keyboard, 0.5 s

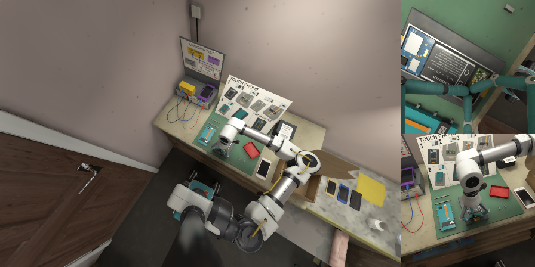R 137 937 240, 0 100 -1, -51 -1 -86, 5, tips 0 -5 167, 10 4 168, -10 5 168. Camera 1756, 0 93 36, 100 0 0

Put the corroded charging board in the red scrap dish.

> d27 r13 w1 e2 x5
